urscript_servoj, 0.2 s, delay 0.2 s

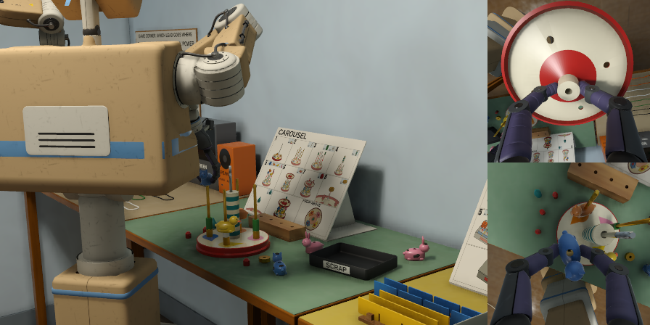R joints 115 -2 -120 108 -66 -2 -53, 396 -110 972, 32 -11 -94, -33 -94 0, 21, tips 0 -18 145, 0 20 146. L joints 141 35 -129 103 -75 36 10, 383 318 1126, 0 0 -100, 76 66 0, 22, tips 0 19 146, 0 -19 146. Torso joints 550. Base. Camera -1337 -720 1356, 94 27 -18, 27 -96 -3
servoj([1.9987, -0.0333, -2.0896, 1.8900, -1.1555, -0.0411, -0.9325]) # right
rq_move(213) # right
set_thumb([0.000, -0.018, 0.145]) # right
set_index([0.000, 0.020, 0.146]) # right
servoj([2.4558, 0.6130, -2.2591, 1.7980, -1.3096, 0.6345, 0.1673]) # left
rq_move(211) # left
set_thumb([0.000, 0.019, 0.146]) # left
set_index([0.000, -0.019, 0.146]) # left
set_torso([0.550])
set_base([0.000, 0.000, 0.0000])

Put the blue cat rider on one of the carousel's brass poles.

servoj([1.9864, -0.0370, -2.0975, 1.8836, -1.1509, -0.0524, -0.9342]) # right
rq_move(242) # right
set_thumb([0.000, 0.000, 0.137]) # right
set_index([0.000, -0.008, 0.133]) # right
servoj([2.4566, 0.6124, -2.2591, 1.7970, -1.3103, 0.6357, 0.1664]) # left
rq_move(241) # left
set_thumb([0.000, -0.003, 0.136]) # left
set_index([0.000, 0.011, 0.131]) # left
